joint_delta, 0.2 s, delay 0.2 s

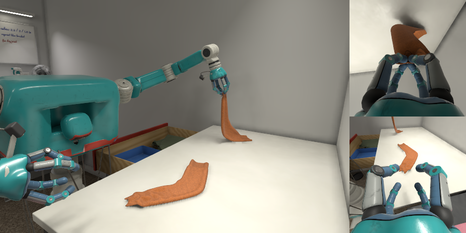R joints 37 76 -33 107 -33 47 -118, 463 -224 953, 18 94 -28, 66 -32 -68, 50, tips 0 -32 123, 31 0 123, 0 31 123, -31 0 124. L joints 60 102 -34 87 91 -94 -35, 442 609 1066, 31 19 -93, -75 65 -11, 8, tips 0 11 120, 9 0 120, 0 -10 120, -8 0 119. Torso joints 342. Base. Camera 899 -435 1177, -58 79 -21, 81 59 2

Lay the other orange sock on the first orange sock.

R500500500500500500500499t500500500i500500500m500500500r500500500 L565447525564475431696492t500491495i484500491m500515491r513500492 B500500500
